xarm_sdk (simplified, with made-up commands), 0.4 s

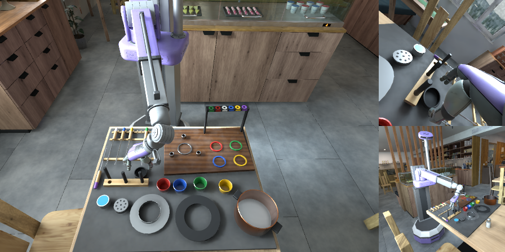R 682 166 70, 0 0 -100, 17 -99 0, 70, tips 15 5 122, 23 90 123, 6 90 123, -9 31 78, -19 32 70. Base. Camera 1129 448 841, -68 -11 -72, -19 98 3
arm.set_servo_cartesian([681.7, 165.9, 70.3, 179.8, 0.0, 9.6])
arm.set_gripper_position(641)
arm.move_thumb(14.7, 5.0, 122.4)
arm.move_index(23.3, 90.0, 122.7)
arm.move_middle(6.0, 90.5, 123.0)
arm.move_ring(-8.6, 31.2, 78.1)
arm.move_little(-18.7, 31.9, 70.1)
base.move(0.0, 0.0, 0.0)

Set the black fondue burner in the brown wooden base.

arm.set_servo_cartesian([681.2, 164.5, 47.7, 180.2, 0.0, 10.1])
arm.move_thumb(14.6, 4.9, 122.4)
arm.move_index(23.3, 90.0, 123.1)
arm.move_middle(6.0, 90.4, 123.0)
arm.move_ring(-8.7, 31.5, 77.4)
arm.move_little(-18.3, 32.1, 70.3)
